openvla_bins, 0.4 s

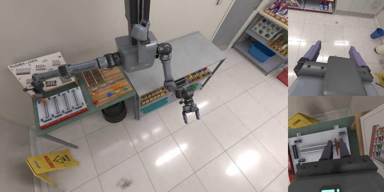R -1010 33 1236, -45 62 63, -47 -77 43, 24. L 369 184 983, 24 95 18, -94 27 -20, 94. Base. Camera 2075, 4 -50 -87

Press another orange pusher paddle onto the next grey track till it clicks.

128 125 123 128 128 128 65 128 128 128 128 128 128 255 128 128 128
